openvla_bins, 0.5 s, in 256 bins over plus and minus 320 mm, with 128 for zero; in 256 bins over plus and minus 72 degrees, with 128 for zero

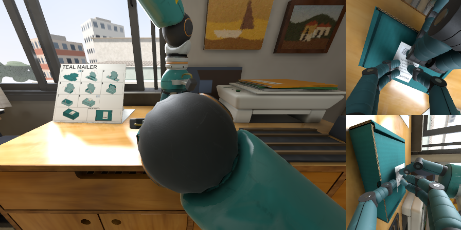R 7 16 328, -1 -1 100, -2 -100 -1, 19, tips 0 -23 148, 12 13 146, -12 14 146. L 10 9 383, 0 91 41, -91 17 -38, 14, tips 0 17 146, 12 -14 146, -12 -14 146. Base. Head 0 23. Camera 229, 0 -92 -39

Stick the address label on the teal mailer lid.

128 125 117 135 111 122 26 128 130 128 128 128 128 128 128 128 128 128 128 128 128 128 29 128 128 128 128 128 128 128 128 128 128 128 128 128 128
